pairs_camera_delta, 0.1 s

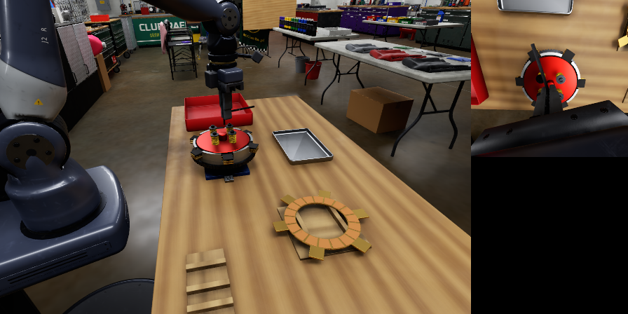R -24 -114 697, 4 86 51, 47 44 -77, 4. Base. Camera 1228, -4 -86 -51

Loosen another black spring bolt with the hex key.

position x=+7 y=-1 z=+3 rotation rx=+0.9 ry=+22.0 rz=+12.8 grip=-4 | base forward=+0 left=+0 turn_left=+0.0
